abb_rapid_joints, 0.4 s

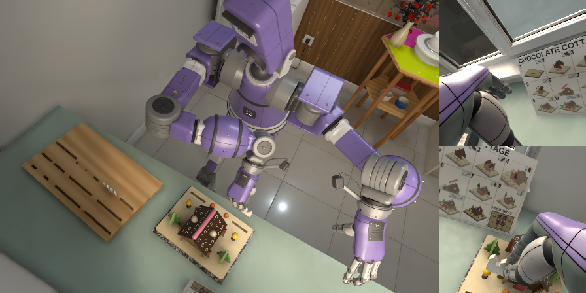R joints 118 0 -93 115 55 -98 128, 393 147 203, 2 22 -98, 98 -19 -2, 0, tips 16 39 124, 16 54 125, 6 45 63, -10 43 56. L joints 100 69 -31 110 62 -114 50, 463 400 396, 0 0 -100, -86 -50 0, 96, tips 15 12 123, 21 -106 124, 4 -106 125, -13 -107 122. Torso joints 436. Base. Camera 802 145 1057, -55 -16 -82, -47 87 14
T_ROB_R: MoveAbsJ [117.8,0.2,-93.2,114.5,55.1,-98.2,128.1], vmax, fine, tool0;
T_ROB_R: g_MoveTo 0.0;
T_ROB_R: Set_thumb [15.6,39.1,123.9];
T_ROB_R: Set_index [16.3,54.2,125.4];
T_ROB_R: Set_middle [6.2,44.8,63.2];
T_ROB_R: Set_ring [-9.9,42.9,55.7];
T_ROB_L: MoveAbsJ [99.8,68.6,-31.4,109.5,61.9,-114.4,49.9], vmax, fine, tool0;
T_ROB_L: g_MoveTo 96.0;
T_ROB_L: Set_thumb [15.1,12.0,123.1];
T_ROB_L: Set_index [21.1,-105.7,124.2];
T_ROB_L: Set_middle [4.0,-106.2,125.3];
T_ROB_L: Set_ring [-12.5,-106.9,121.5];
Set_torso [436.1];
Set_base [0.0,0.0,0.0];

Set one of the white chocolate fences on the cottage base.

T_ROB_R: MoveAbsJ [99.7,-3.2,-97.0,108.3,36.7,-99.5,124.9], vmax, fine, tool0;
T_ROB_R: Set_thumb [16.8,51.7,119.3];
T_ROB_R: Set_index [18.3,41.4,120.5];
T_ROB_R: Set_middle [6.2,44.7,63.0];
T_ROB_R: Set_ring [-9.9,43.5,56.4];
T_ROB_L: MoveAbsJ [99.8,68.6,-31.4,109.5,62.0,-114.4,49.9], vmax, fine, tool0;
Set_base [0.1,0.0,0.0];
